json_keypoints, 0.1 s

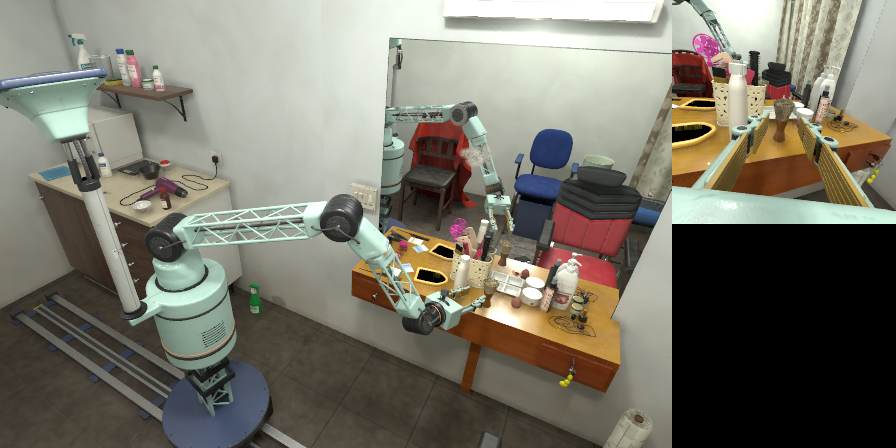R -799 -789 887, -15 -97 -18, -99 15 0, 60. Base. Camera -1245 479 1957, 59 -62 -51, -73 -69 -1
{"arm": {"points": [-781.7, -672.6, 909.1, -760.0, -795.2, 886.8, -838.8, -783.2, 887.0]}, "base": [0.0, 0.0, 0.000]}

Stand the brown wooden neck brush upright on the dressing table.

{"arm": {"points": [-783.4, -668.0, 912.9, -759.8, -790.3, 891.0, -838.7, -779.6, 890.9]}, "base": [-0.2, 0.0, 0.000]}
